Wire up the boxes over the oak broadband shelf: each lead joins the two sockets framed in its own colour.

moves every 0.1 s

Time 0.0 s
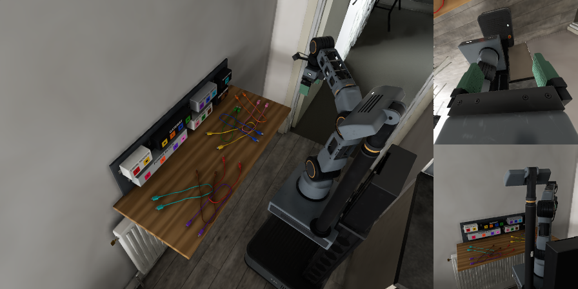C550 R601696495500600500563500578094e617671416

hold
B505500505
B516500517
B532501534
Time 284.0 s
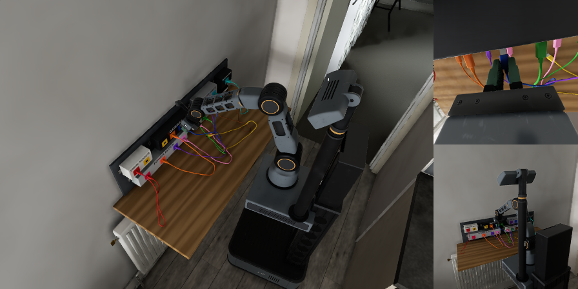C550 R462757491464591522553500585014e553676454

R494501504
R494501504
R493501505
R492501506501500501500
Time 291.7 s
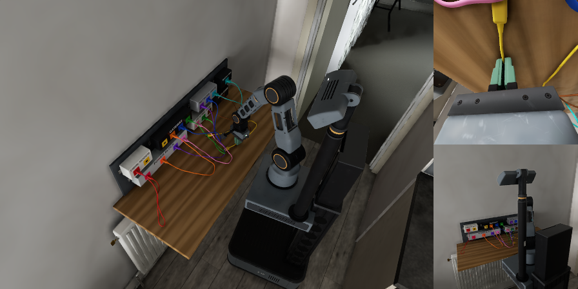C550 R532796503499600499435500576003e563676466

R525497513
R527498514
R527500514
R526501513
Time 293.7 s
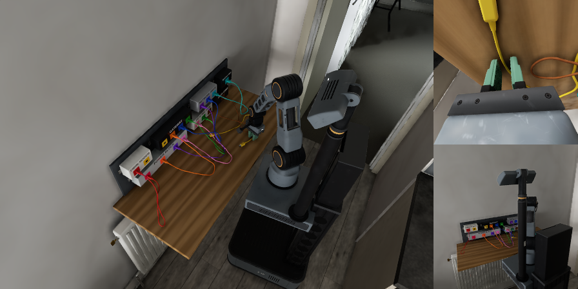C550 R552797514499600499435500576025e570676471

R497475497498501502500
R492473494494502507500
R486478489490502512500
R481486485488502514500
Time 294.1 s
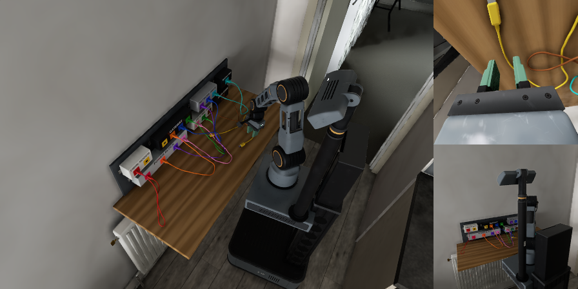C550 R549787511490599491436500577029e573673463

R479492483488503515500
R479495484489503514500
R482497486491502512500
R486499489493501509500
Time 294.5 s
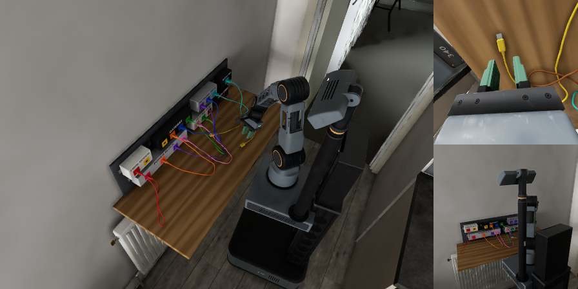C550 R541784505471593478439500579029e574673463

R491500493496501506500
R496500497
hold
hold
R500500500
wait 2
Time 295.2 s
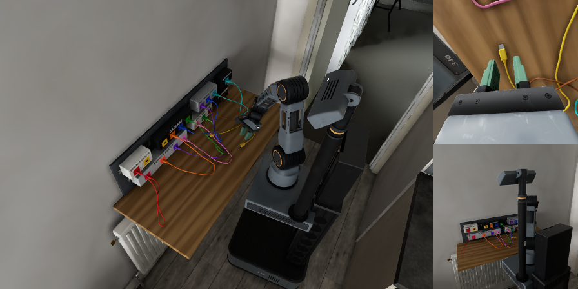C550 R538784503466591475440500580029e573673464

hold
R500506496500499500497
R499512493499497500500
R499518493499497500500
R499520496500497500500
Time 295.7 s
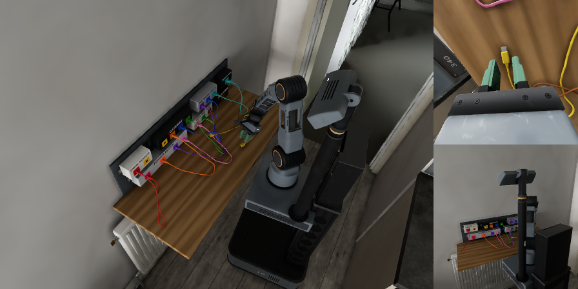C550 R538789501467590473438501578026e572674467

R500519498
R500516499
R500512500
R500508500
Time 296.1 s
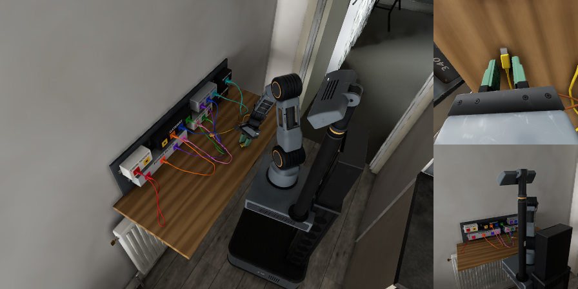C550 R538795500468590472436501577026e569677473

hold
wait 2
R500501500500500500474
hold
hold
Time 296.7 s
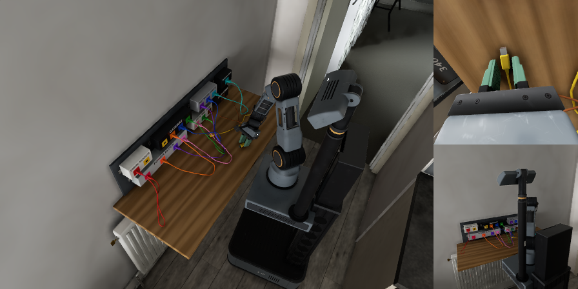C550 R538796500467591473436500577022e569677474

hold
hold
hold
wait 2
R500491500
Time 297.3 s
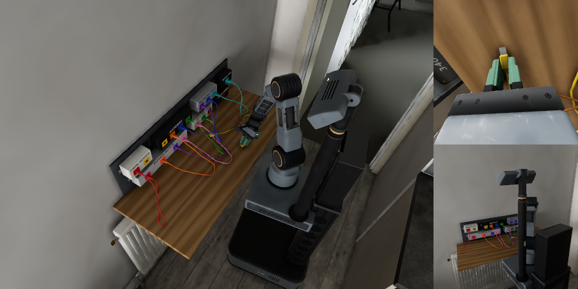C550 R538796500467591473436500577014e569677474

R500479500500502500500
R500464502500505500500
R500455504500508500500
R500448508500510500500
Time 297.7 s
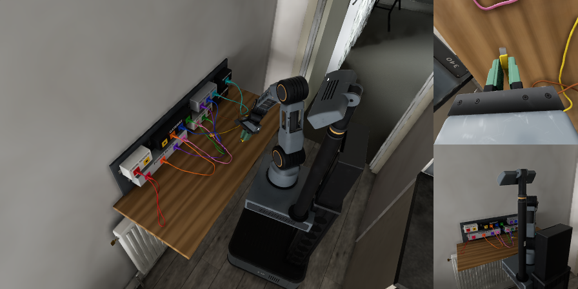C550 R538783501466591475441500581014e574673462

R500446510499511500500
R500445512499512500500
R501445513500512500500
R501445514500512500500
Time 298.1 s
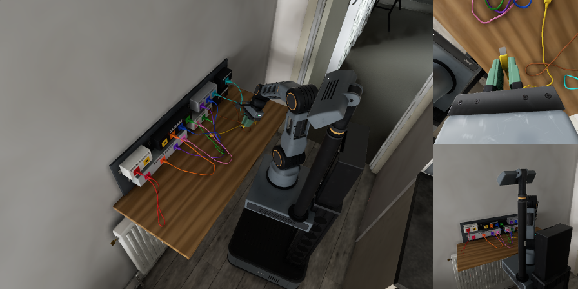C550 R538761506462591481456500590014e580670446

R500445514499512500500
R500445515499512500500
R500446514499512501500
R499448513498513507500
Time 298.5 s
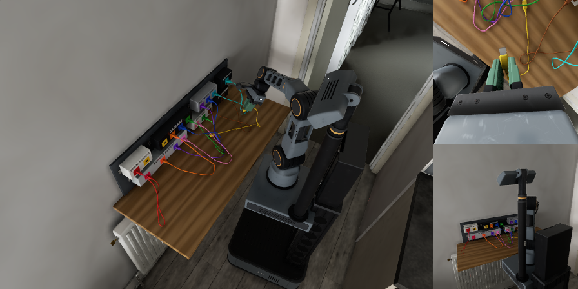C550 R538738512459590487472501596014e582671439

R498451512497513512500
R498453512498513514500
R497454512498512515500
R497454512499512515500
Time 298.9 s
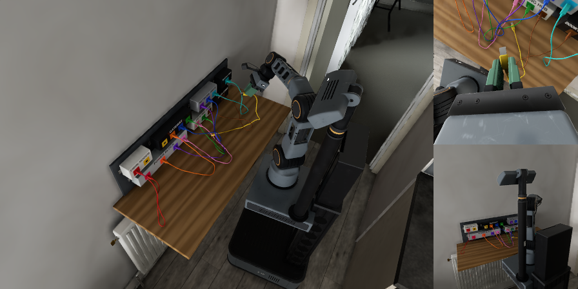C550 R537721516444582493488500599014e582671436

R498454513499513515500
R498454512500513515500
R498453512501513515500
R499453513501513514500
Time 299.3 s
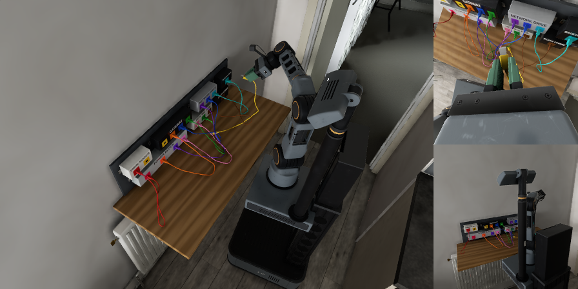C550 R536699522426567506508500600014e582671434

R499453513502513514500
R499454513503513515500
R499453513504513515500
R499452513504513514500
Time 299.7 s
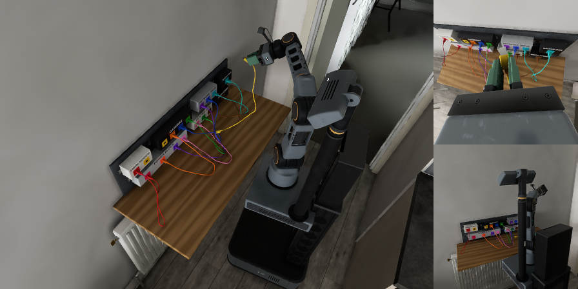C550 R536679527416550523527500596014e581671432

R499452513505512514500
R500451513506512515500
R499449512506512515500
R495446509507510515500
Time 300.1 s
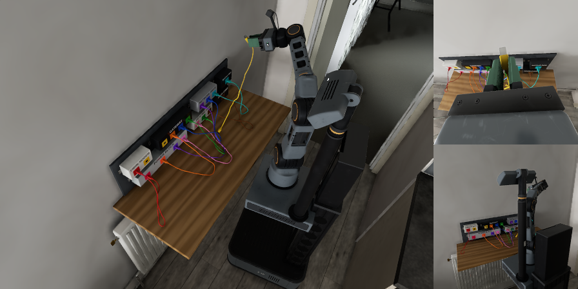C550 R536659533414530541543501590014e581671432

R490446504508508514500
R483451496506504511500
R477458487504501507500
R476470483502499503500
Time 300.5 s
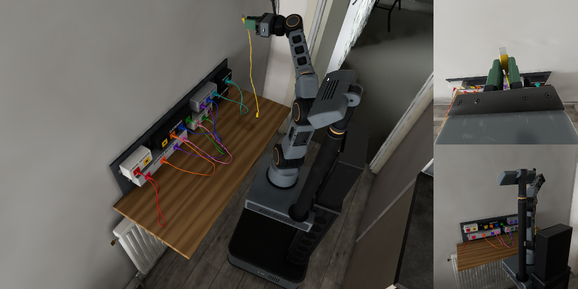C550 R530638532414513549549501587014e582671433

R480482484501498501500
R488492490500498500500
hold
hold
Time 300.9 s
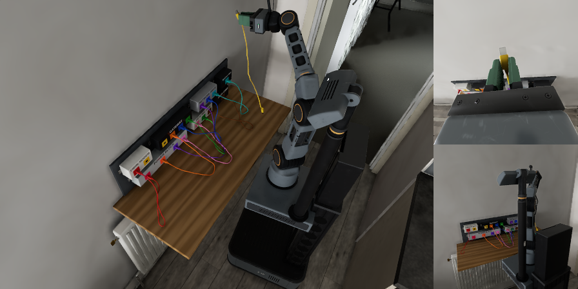C550 R524633527413512547548500588014e583671433

hold
hold
hold
hold
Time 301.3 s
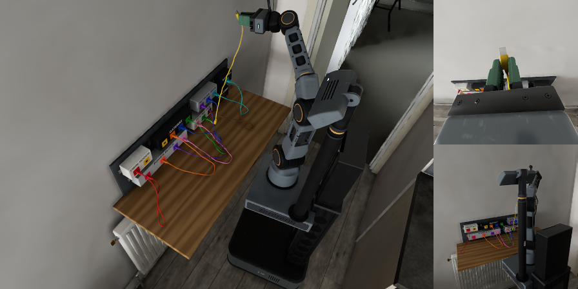C550 R524633527413512547548500588014e583671433

hold
hold
hold
hold
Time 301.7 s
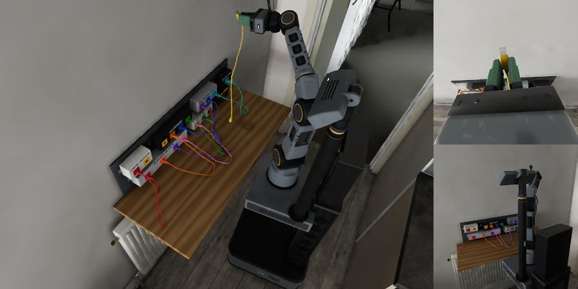C550 R524633527413512547548500588014e583671433

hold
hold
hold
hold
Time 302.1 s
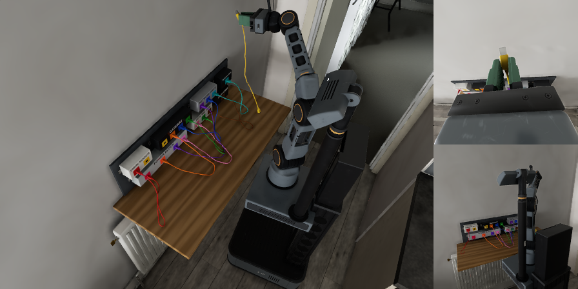C550 R524633527413512547548500588014e583671433

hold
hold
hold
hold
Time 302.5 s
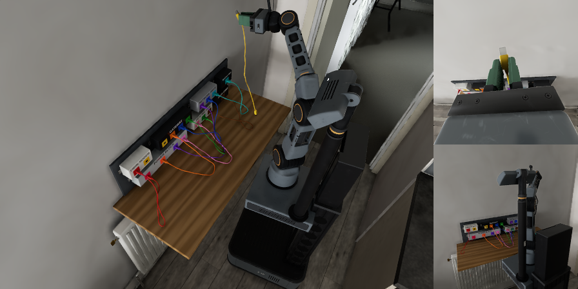C550 R524633527413512547548500588014e583671433

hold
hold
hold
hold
